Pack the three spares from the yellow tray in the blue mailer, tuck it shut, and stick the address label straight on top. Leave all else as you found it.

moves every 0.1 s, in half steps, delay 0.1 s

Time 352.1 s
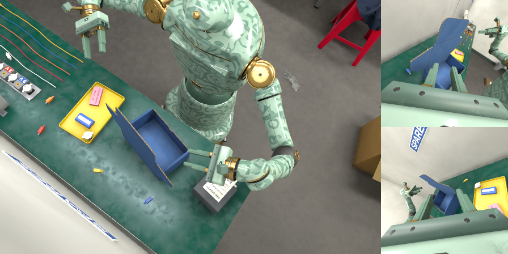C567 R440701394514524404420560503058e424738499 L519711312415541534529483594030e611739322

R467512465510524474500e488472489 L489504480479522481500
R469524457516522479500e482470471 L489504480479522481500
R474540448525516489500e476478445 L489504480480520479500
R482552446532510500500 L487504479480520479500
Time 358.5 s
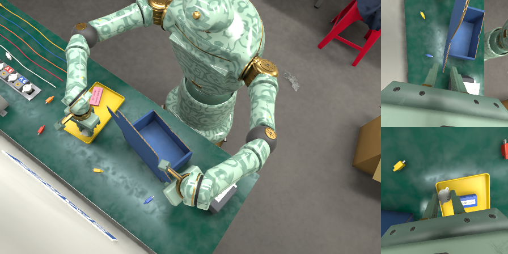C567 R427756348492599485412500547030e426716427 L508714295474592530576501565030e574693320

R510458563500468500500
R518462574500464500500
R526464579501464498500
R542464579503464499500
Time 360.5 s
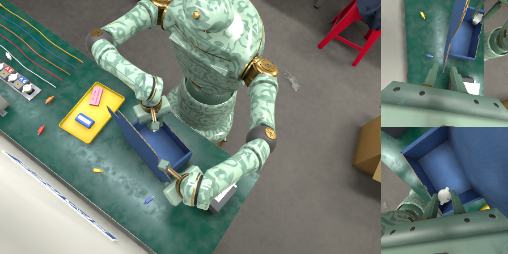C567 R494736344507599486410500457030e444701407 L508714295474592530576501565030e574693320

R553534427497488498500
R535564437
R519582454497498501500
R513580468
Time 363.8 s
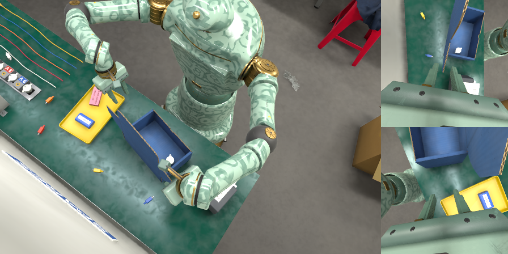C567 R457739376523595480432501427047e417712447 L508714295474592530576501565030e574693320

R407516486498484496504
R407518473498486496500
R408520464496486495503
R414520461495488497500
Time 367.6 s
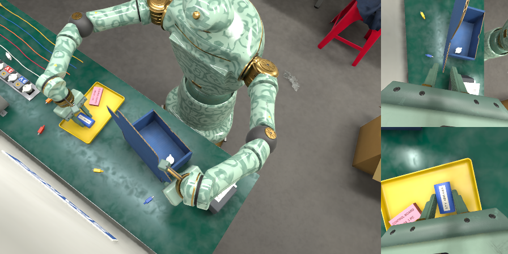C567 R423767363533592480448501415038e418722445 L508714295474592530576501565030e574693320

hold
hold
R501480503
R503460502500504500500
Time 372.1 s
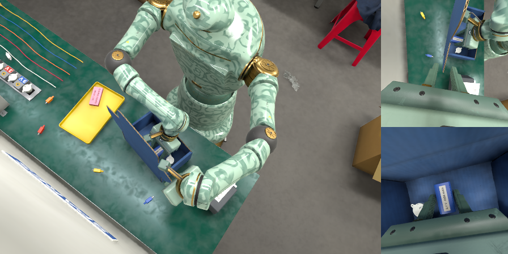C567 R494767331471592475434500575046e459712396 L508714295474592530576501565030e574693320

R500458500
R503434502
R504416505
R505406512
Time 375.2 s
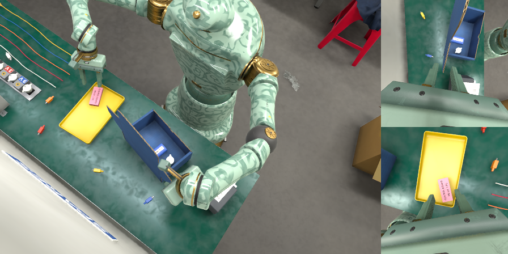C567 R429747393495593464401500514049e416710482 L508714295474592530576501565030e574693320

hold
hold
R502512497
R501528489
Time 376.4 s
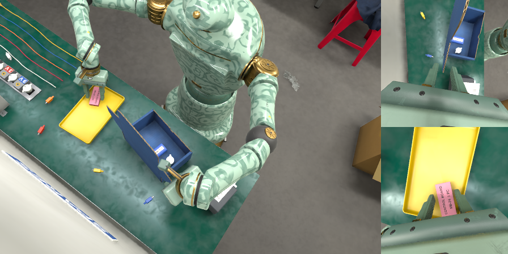C567 R429765388495593464401500513049e415717478 L508714295474592530576501565030e574693320

hold
hold
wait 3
R499504502
R499508502500500500491
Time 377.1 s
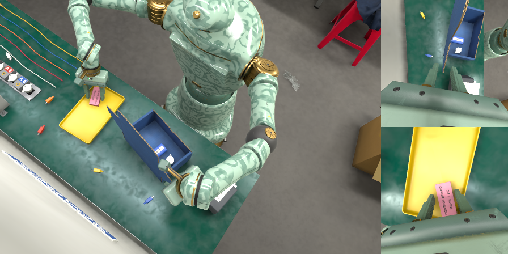C567 R429765388495593464401500513049e415717478 L508714295474592530576501565030e574693320

R500506500
R500502500
hold
R499498502500500500496
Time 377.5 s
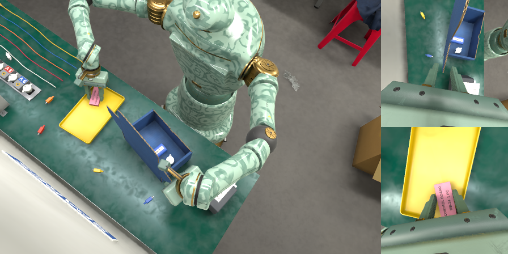C567 R428767388495593464401500513040e415718479 L508714295474592530576501565030e574693320

hold
R502498501
hold
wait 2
R502482501
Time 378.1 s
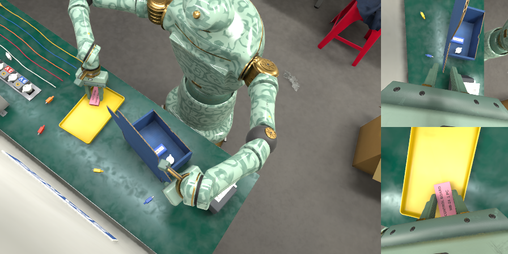C567 R428767388495593464401500513038e415718479 L508714295474592530576501565030e574693320

R505462498
R519448490500504500500
R536442481500510500500
R555440472499516502500e498466443
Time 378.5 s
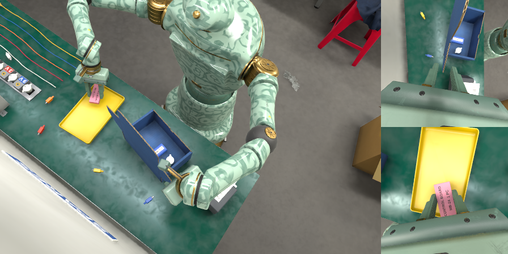C567 R431758387495593464401500515038e415715477 L508714295474592530576501565030e574693320

R568442465499518502500e502462423
R572442463500520500500e507458419
R573442461500522500500e514458411
R575450462500524500500e523458407
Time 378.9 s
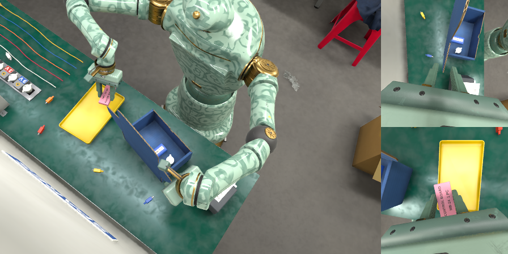C567 R446745378489593465404500529038e415707461 L508714295474592530576501565030e574693320

R575460462500528500500
R568474461500532500500
R563488462498534499500
R556498458498536499500
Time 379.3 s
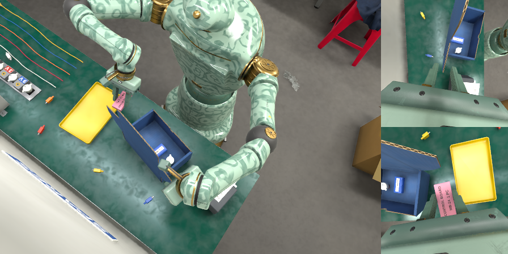C567 R462738369481593469413499550038e422698440 L508714295474592530576501565030e574693320

R553500454500536500500
R553500452500536500500
R549500450499534502500
R549502450497534501500
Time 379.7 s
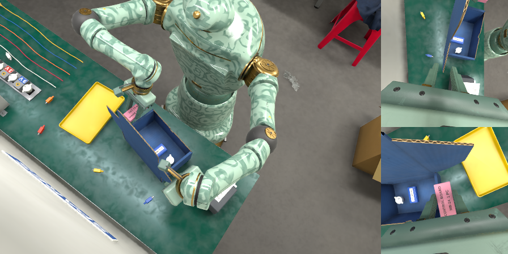C567 R473738358474593476431499572038e433694422 L508714295474592530576501565030e574693320

R549504450498534499500
R544518454500532500500
R535536458499528502500
R515562469497516501500
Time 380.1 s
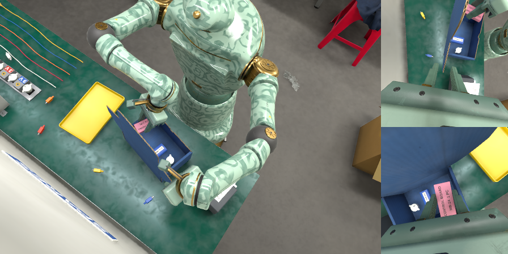C567 R482740348468593482449499586038e447693408 L508714295474592530576501565030e574693320

R498582483
R494580494
R497568498
R500550500
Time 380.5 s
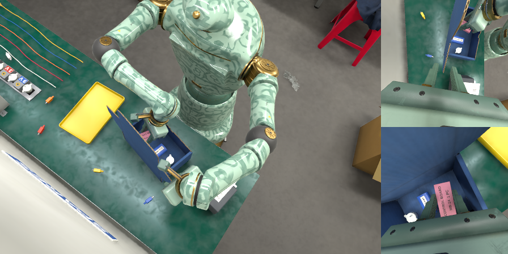C567 R483758343467593484456500590038e450703403 L508714295474592530576501565030e574693320

R501536503
R501528503
R499524502501500498509
hold
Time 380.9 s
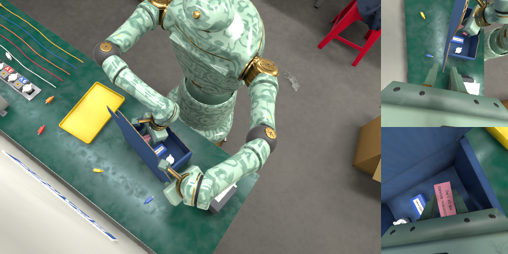C567 R483766343467593484456500590038e449710402 L508714295474592530576501565030e574693320

R502502501
hold
hold
hold
R499480502
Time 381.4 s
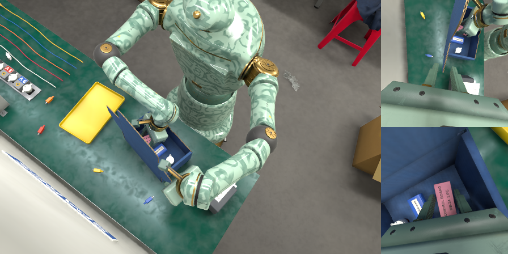C567 R483767343467593484456500590047e449711402 L508714295474592530576501565030e574693320

R499458502
R502434501
R504416505
R507406508499498502500
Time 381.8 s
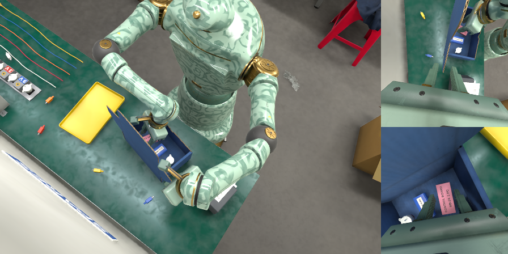C567 R483759343467593484456500590047e449705403 L508714295474592530576501565030e574693320

R506406515499496502500
R498424520500486500500
R486446524500474500497
R476464526500466500500
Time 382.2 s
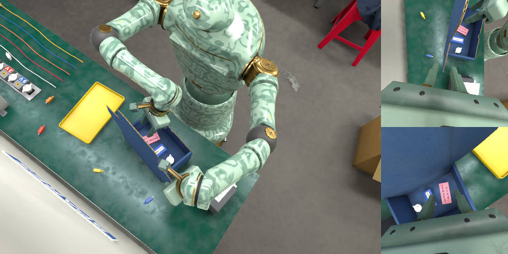C567 R484740346468593482451500587047e449693406 L508714295474592530576501565030e574693320

R474472526500464500496
R474476526500464500500
R475478527500464500500
R475478527500466500500
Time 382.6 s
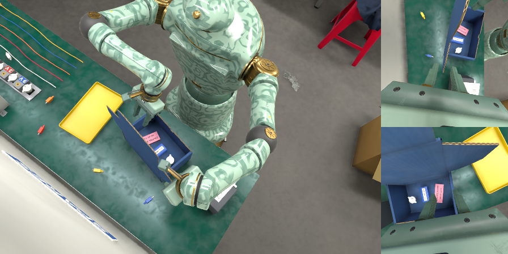C567 R478733352474593473429500571041e440690416 L508714295474592530576501565030e574693320

R475478527500466500497
R476478526500464500500
R476478526500464500500
R475478527500466500500
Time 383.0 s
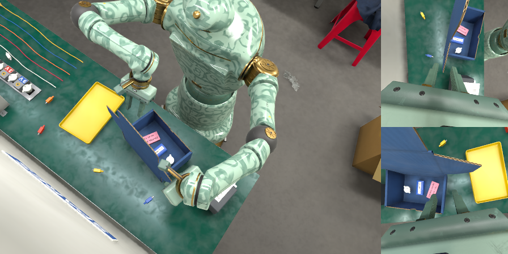C567 R473728358482593467412501548038e432690426 L508714295474592530576501565030e574693320

R475476527499466502497
R475478527499464502500
R476478530500464500500
R477478528500464500500
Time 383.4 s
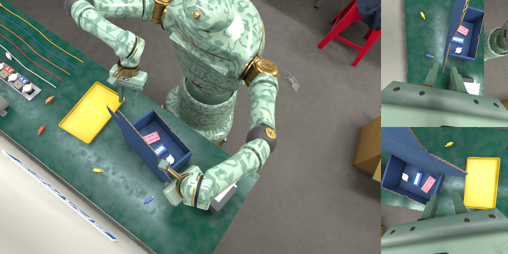C567 R467723364491592462403500523035e426690437 L508714295474592530576501565030e574693320

R475476527500464500496
R475476527500464500500
R475478527500466500500
R476482518500464500500
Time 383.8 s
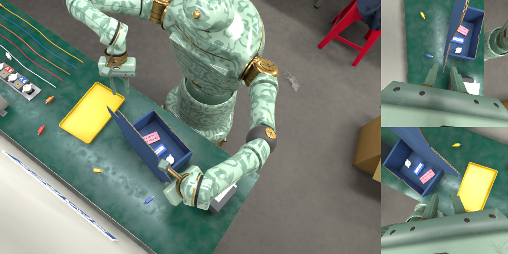C567 R462718370502592461400500495031e421692447 L508714295474592530576501565030e574693320

R477486508498464499500
R476492493495464497500
R474496481493466496500
R474500476492466498500
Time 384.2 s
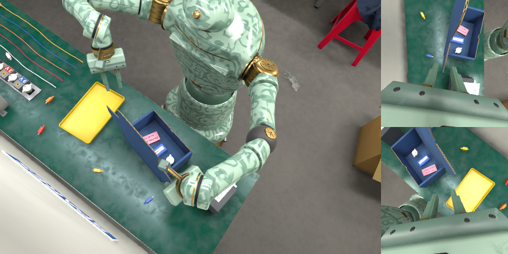C567 R457715372512591461404500471031e419694453 L508714295474592530576501565030e574693320

R477500476492466498500
R477500476493466496500
R479500477493470496500
R484500484494478499500
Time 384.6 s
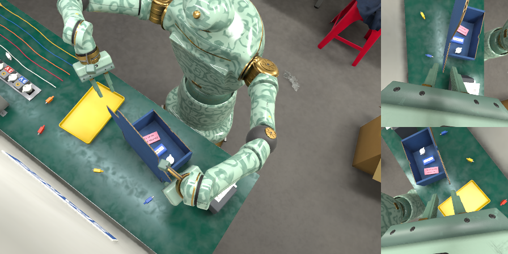C567 R451715366527588461417500444031e419697451 L508714295474592530576501565030e574693320

R492500491496486500500
R498498496498494499500
R500498500
hold
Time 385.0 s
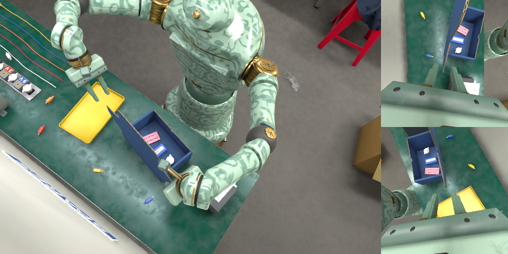C567 R448715364532587462424499435031e419698449 L508714295474592530576501565030e574693320

hold
R505510496499498502500 L505512503499498502500
R508522491496498502497 L510526503496496502497
R511528488 L504532505
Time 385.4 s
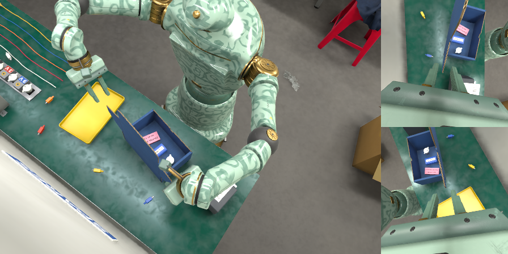C567 R448717363532587462425499434031e419698449 L508716295473592529576502565030e575694320

R511530488499500502500 L494534510500500500497
R511532488 L489534512
R514532487500500500497 L490528510
R514530487 L496514507
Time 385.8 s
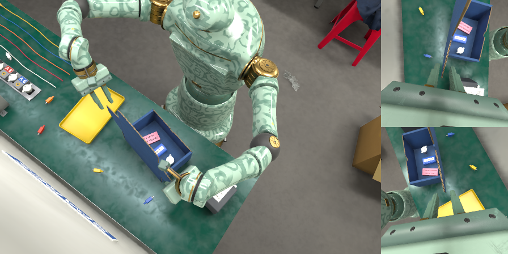C567 R451724360531587461425497434025e419702447 L507724297473592528575502566024e579701317

R511528488 L501504503
R510524490
R509522492
R506512497
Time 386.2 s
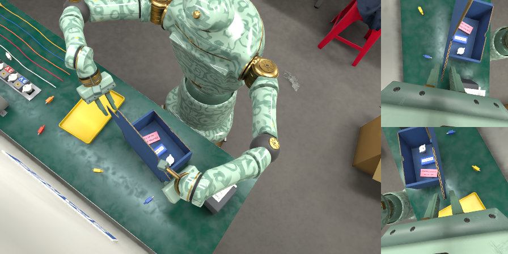C567 R453731357531587461425497434025e419705445 L507725297473592528575502566024e579702317

R503502499
hold
R502498501500500500497 L502498501500500500497
R502498501500500500496 L502498501500500500496
R501498503500500500497
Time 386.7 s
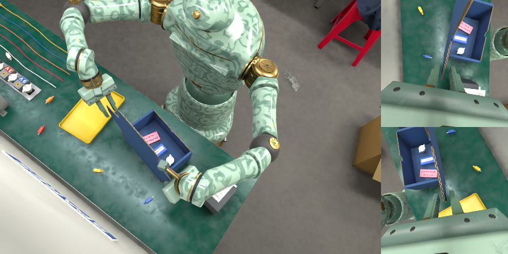C567 R454732356531587461425498434022e419706444 L507725297473592528575502566022e579702317

L499498502499500502497
R500498500500500500497
L502500501500500500497
R502500501500500500497
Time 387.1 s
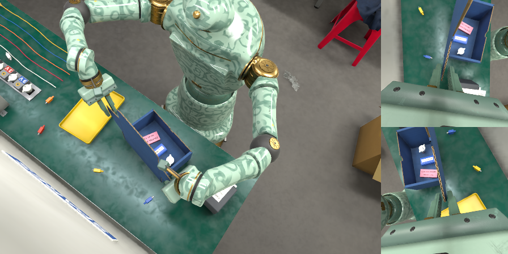C567 R454732356531587461425498434016e419706444 L507725297472592528575503566017e579702317

L502498501500500500497
R501498503500500500497
L501498503500500500497
R500498500499500502497
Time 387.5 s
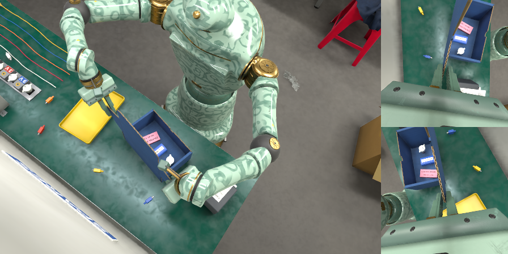C567 R454732356531587461425498434010e419706444 L507725297472592528575503566011e580702317

L502498501500500500497
R502498501500500500497
hold
hold
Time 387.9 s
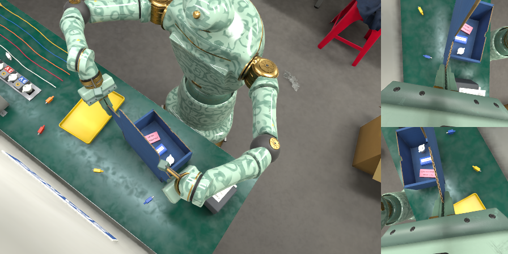C567 R454732356531587461425497434003e419706444 L507725297473592528575502566002e580702317

hold
R504500505498506499500 L502498504500492500500
R508500507498514499508 L503498506498486499500
R511500509498522499500 L507500508498478499500
R515498511501530498500 L509502512499470497500
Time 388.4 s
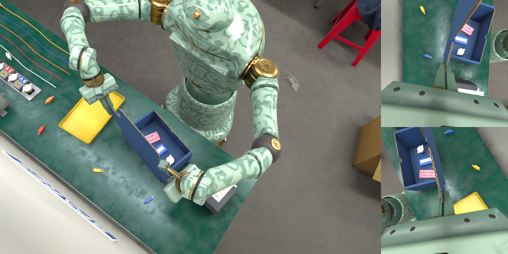C567 R454732357529587459421497438003e418706445 L507725298471592526572503570002e581703317

R519498511501534498500 L510502515499464497500e526526494
R519500511498536499500 L509502517499464497500e525526496
R520500509498536499500 L507500516499464497500e520520497
R520500509501536498500 L506500517499464497500
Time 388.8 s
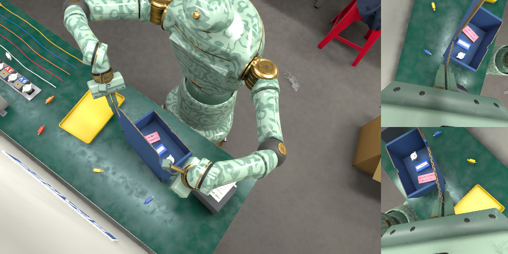C567 R458732359518586453408497460003e418706447 L509725300465592519552502586002e587709315

R521498507501536498500 L505502519501464498500
R522498506500536500500 L505502519501462498500
R521498503500536500500 L503500520501464498500
R522498501500536500500 L501500519501464498500
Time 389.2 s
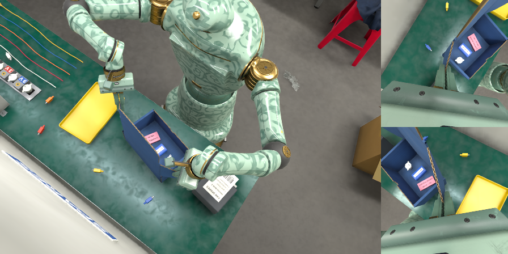C567 R462732360505586449401499488003e419704445 L511725304461592509525501597002e592713315

R522500498500536500500 L501500519501464498500
R522498498500536500500 L501500519501464498500
R523498497500536500500 L498500520501464498500
R521498496500536500500 L496500519501464498500
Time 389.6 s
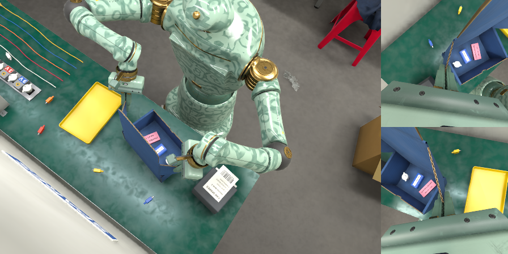C567 R467732360491586450401499516003e422700438 L511725307460592498497501600002e593715315

R520498493500536500500 L496500519501466498500
R520498493500536500500 L495500518501466498500
R521498491500538500500 L495500518501464498500
R519498490500536500500 L493500517500464500500
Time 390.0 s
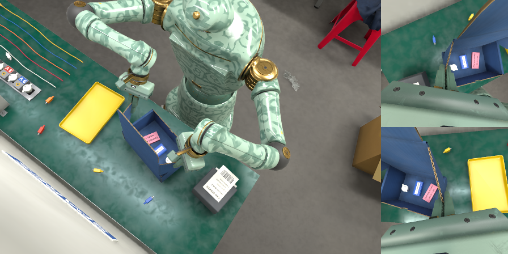C567 R471732359478586454410500543003e428695429 L510725311463592488469500595002e591714315

R518498489501536498500 L493500517500464500500e490476501
R518498489503536499500 L491498516500464500500e492468502
R516498488502536501500 L489498515500466500500e487474502
R516502488498532503500 L491500516500468500500e485476503
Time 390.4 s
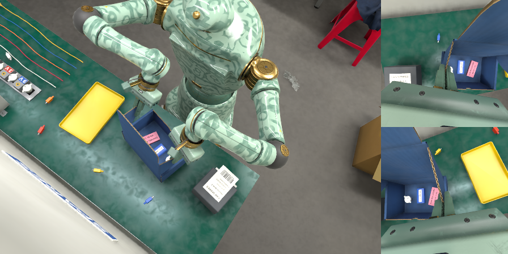C567 R475732356468586461423500564003e436690420 L509725314467592479446500584002e589710315

R515508497489520512500 L504508518499478502500e503484502
R514518508481508521500e525480489 L516516521499492502500e521498500
R514524512476500526500e529468493 L522522522502500501508e526512499
R513526514478498527500e537462491 L522526522503502499500
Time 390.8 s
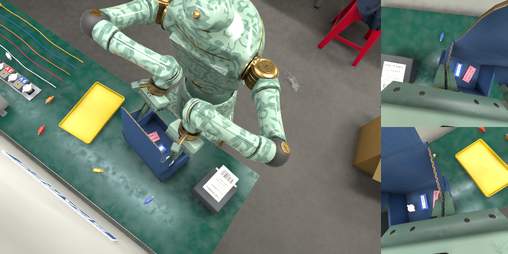C567 R478734355453580462438501578003e443686415 L509727318469591471430499572003e590707316

R508526514479496525500e540464490 L520526518501504498500
R506524513483494522500e543468490 L518526513499506497500
R506518510490494517500e534474492 L514520508499506497500
R504514509494496510500e526482494 L510514506499504497500
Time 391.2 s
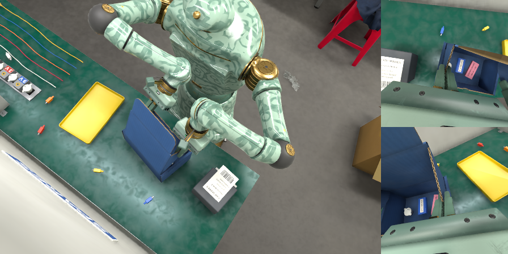C567 R480739357440561448436502577003e452678413 L514732321467590471432499574003e595711315

R502508505498498503500 L505508503
R502504504502498501500
R501502503
hold
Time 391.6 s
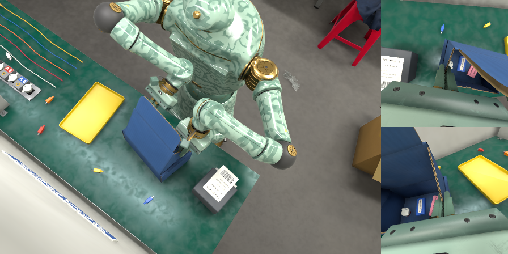C567 R480740358437555445434501575003e456675412 L515734322467590471434499575003e596712315

R501502503503500499504 L500500500501500498523
hold
hold
hold
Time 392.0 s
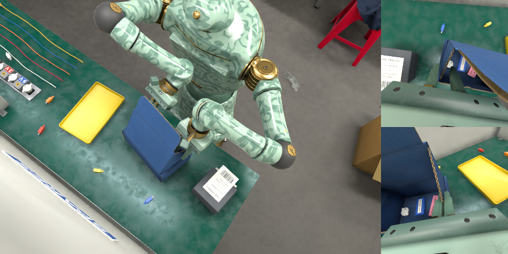C567 R480740358437555445434500575003e456675412 L515734322467590472434500575026e596712315

L501496503
L508484509
L518470517
L527460518502500501500
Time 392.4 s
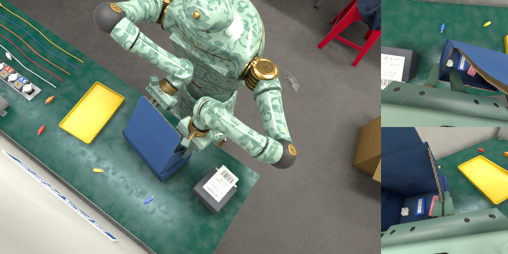C567 R480740358437555445434500575003e456675412 L516732323468590472434500575026e596711316

L533454512504500505500
L543458485511500509500
L547462458515502513504
L536464449513510514500
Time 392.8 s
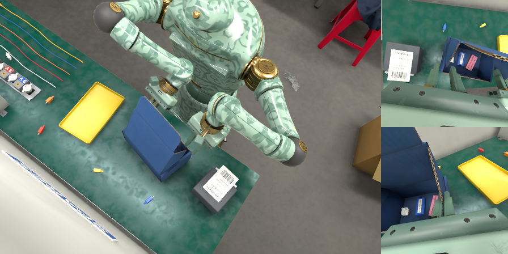C567 R480740358437555445434500575003e456675412 L523723323465590475434494575026e603708317

L516462456504518509507
L493462468495526504500
L476464477488532500508
L469468482485534498500
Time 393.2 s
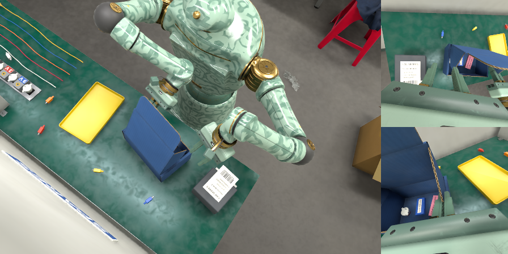C567 R480740358437555445434500575003e456675412 L526714313455588485448487584045e610709318

L468468484485534498507
L469466485485534498500
L469468485485534498507
L468468484486534501500
